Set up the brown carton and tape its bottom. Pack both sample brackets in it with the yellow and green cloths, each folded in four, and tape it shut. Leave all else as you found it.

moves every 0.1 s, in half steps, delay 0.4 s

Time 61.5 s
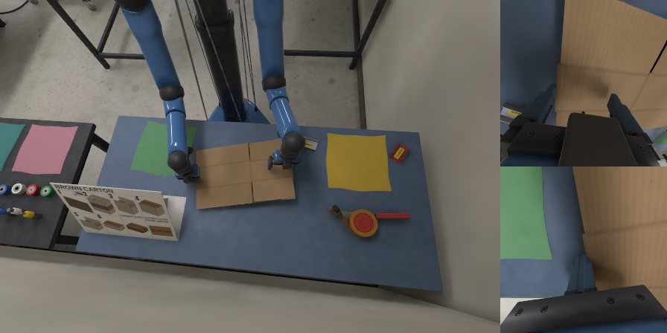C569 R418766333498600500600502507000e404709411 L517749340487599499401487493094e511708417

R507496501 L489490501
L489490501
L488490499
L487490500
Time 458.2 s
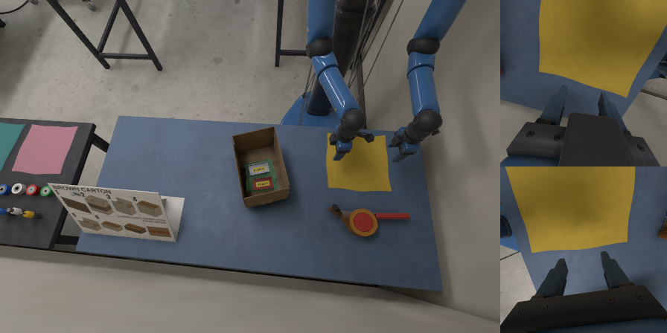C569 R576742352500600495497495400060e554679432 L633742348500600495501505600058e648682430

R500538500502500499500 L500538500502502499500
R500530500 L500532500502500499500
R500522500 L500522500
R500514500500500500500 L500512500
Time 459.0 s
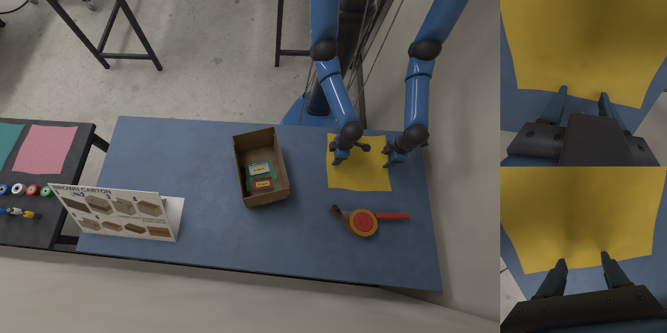C569 R579759353500600499492499400060e557676427 L634760349500600499509501600058e648680425

hold
L500498500502500499500
L499498498
hold
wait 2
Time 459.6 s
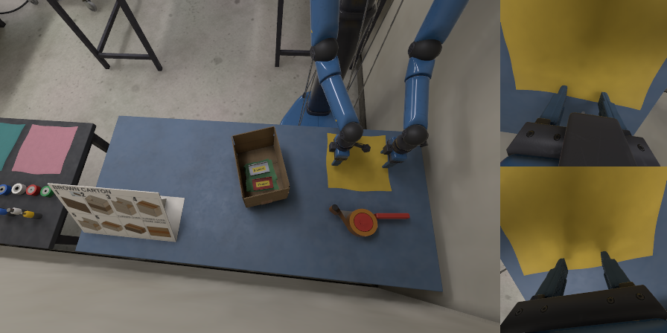C569 R579760353500600499492499400060e557676426 L633760349500600499508501600058e648680425

R500504500 L500506500
R498510501502500499500 L498512501
R497516499 L497516499
R496520497 L498520496
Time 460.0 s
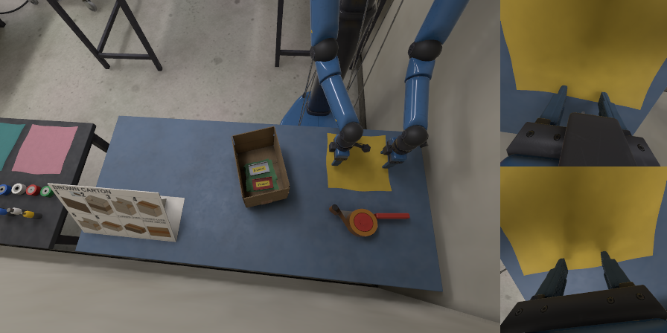C569 R579760353500600499492499400060e557676426 L633760349500600500508500600058e647680424

R499518498 L499518498
R500514500501500502500 L500512500
R500510500 L500508500498500501500
R500506500500500500500 L500506500
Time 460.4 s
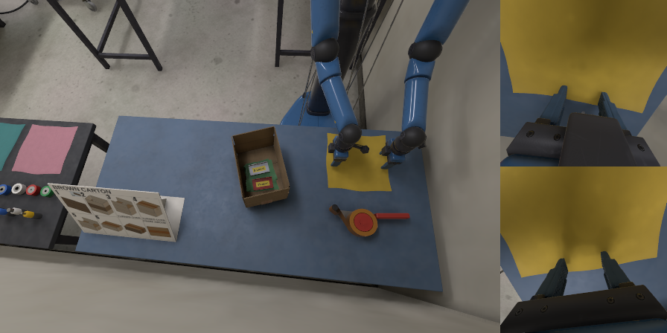C569 R579762353500600500492500400060e557675425 L633762349500600500508500600058e647680423

hold
hold
hold
hold
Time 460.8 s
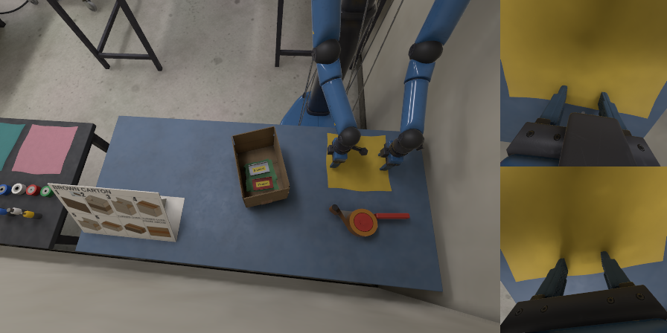C569 R579766353500600501492501400060e558674423 L633766348500600500508500600058e647679422

hold
L501502502
R500502500 L500504500
R500504500 L498506501
L499508503
hold
R500504500 L500506500501500502503
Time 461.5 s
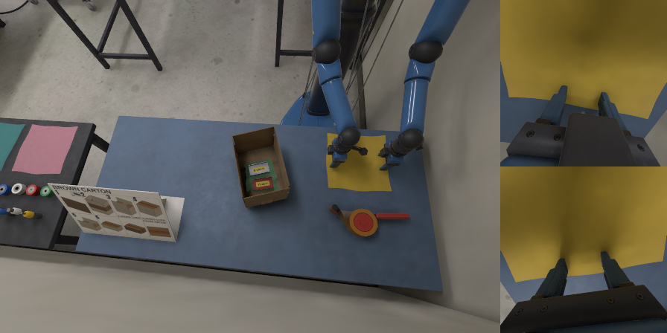C569 R579766353500600501492501400060e558674422 L633766348500600499508501600058e647679422

L500506500501500502503
L501508502500500500500
R500506500500500500490 L501508502500500500490
R500506500500500500490 L499506503500500500490
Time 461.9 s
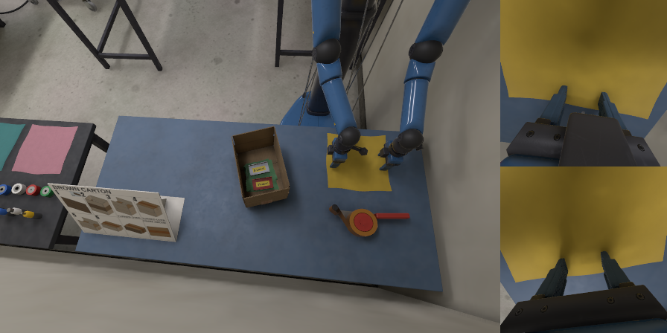C569 R579766353500600500492500400060e558674422 L633766348500600500509500600058e647679422

R500504500500500500490 L501506502500500500490
L501508502
R500504500502500499490
L500506500500500500494
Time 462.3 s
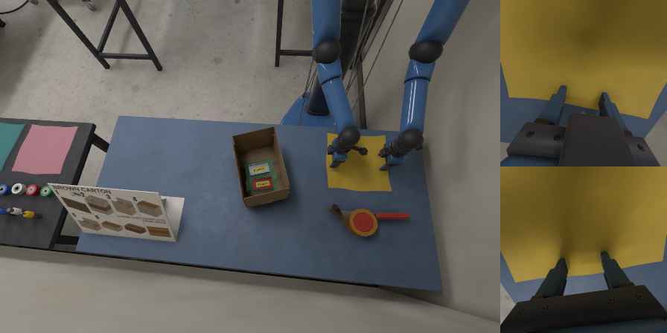C569 R579766353500600500492500400060e558674422 L633766348500600500509500600060e647679421

hold
R500506500500500500500 L500508500
hold
R499504503 L500506500
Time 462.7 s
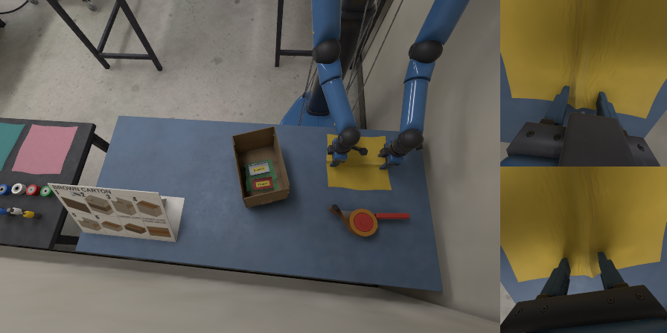C569 R579766353500600501492501400048e558674422 L633766348500600500509500600045e647679422

hold
R500504500
hold
R500506500
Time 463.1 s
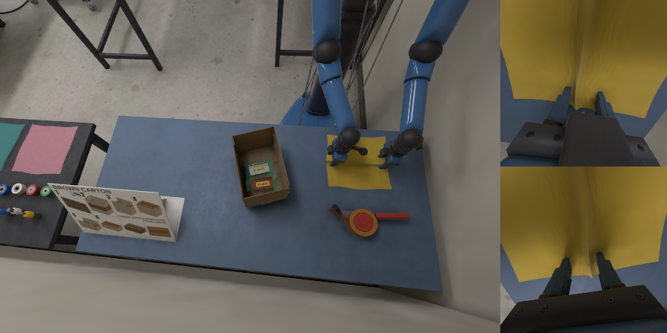C569 R579766353500600500492500400045e558674422 L633766348500600500509500600045e647679422

L500508500
R500504500
hold
L500506500
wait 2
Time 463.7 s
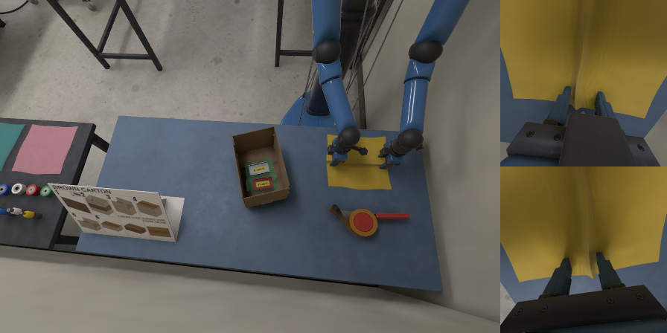C569 R579766353500600500492500400045e558674422 L633766348500600500509500600045e647679421

hold
hold
R500506500 L500508500
hold
R500504500
L500506500
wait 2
L500508500
R500506500
L500506500
R500504500
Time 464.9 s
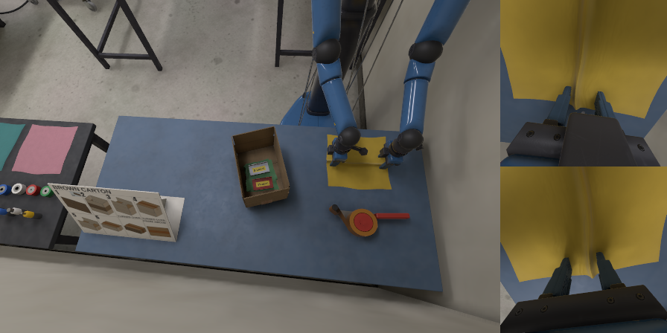C569 R579766353500600501492500400045e558674422 L633766348500600500509500600045e647679422

hold
L500508500
hold
R500506500 L500506500
hold
R500504500
L500508500
hold
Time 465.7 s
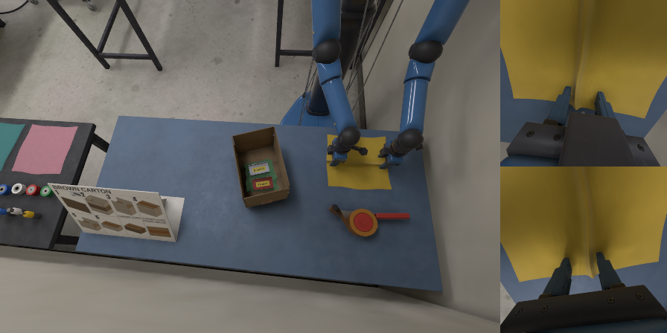C569 R579766353500600500492500400045e558674422 L633766348500600500509500600045e647679422

hold
L500506500
R500506500
hold
hold
R500504500 L500508500
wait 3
L500506500
R500506500500500500490 L500506500501500502490
R500506500500500500490 L500506500501500502490
R500504500500500500490 L500508500500500500490
hold
hold
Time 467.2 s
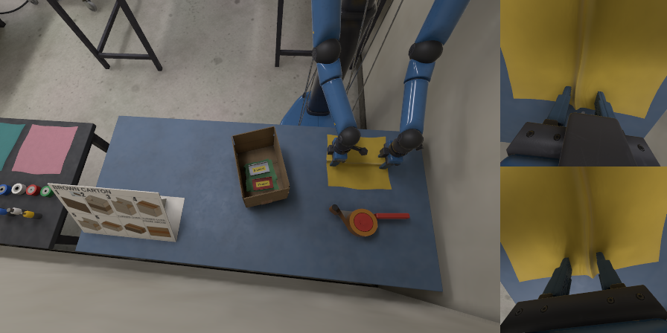C569 R579766353500600500492500400045e558674422 L633766348500600500509500600045e647679422

R500506500502500499495 L500506500501500502494
hold
R500504500
L501508502500500500500
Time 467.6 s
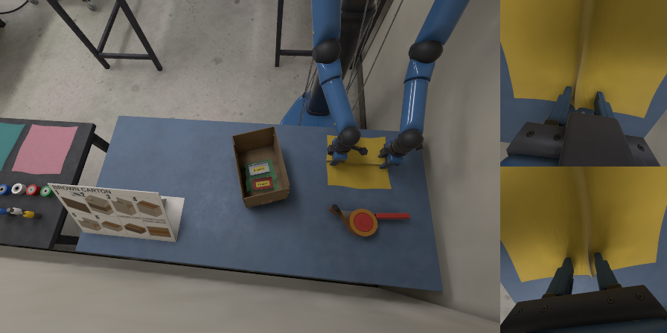C569 R579766353499600500492500400035e558674422 L633766348500600500509500600036e647679421

R500504500500500500497
R500506500
L501506502
R500504500500500500490 L501506502500500500490
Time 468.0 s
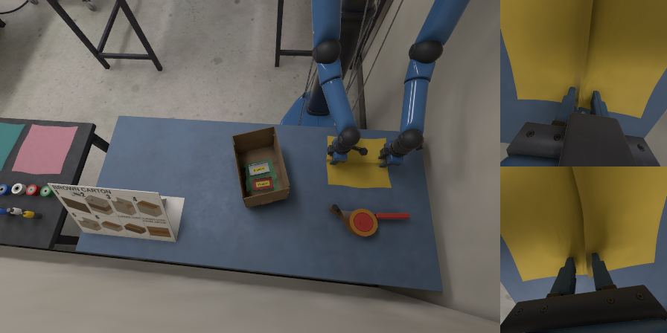C569 R579766353500600501492501400031e558674422 L633766348500600500509500600030e647679421

R500504500500500500490 L500508500500500500490
R498506501500500500497 L500508500500500500490
hold
L501506502501500502490
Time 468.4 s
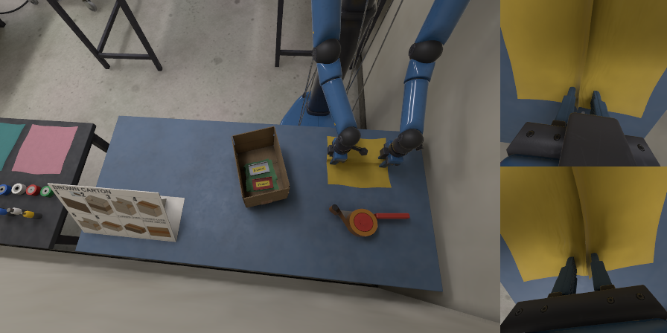C569 R579766353500600500492500400028e558674422 L633766348500600500509500600030e647679422

R500504500
hold
R500506500 L500508500500500500495
hold
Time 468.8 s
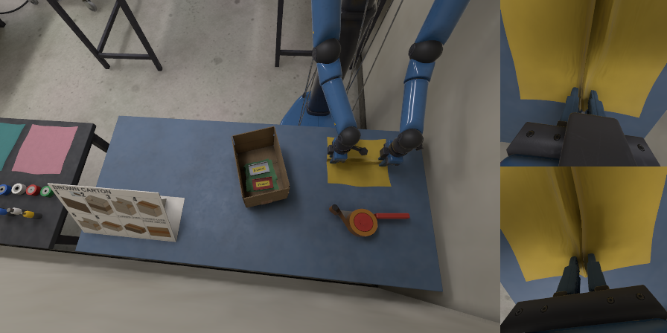C569 R579766353500600500491500400018e558674422 L633766348500600499509501600020e647679422

L501506502
R500504500502500499492 L501506502500500500492
R500506500502500499492 L500508500500500500493
R500506500500500500492 L500506500501500502495
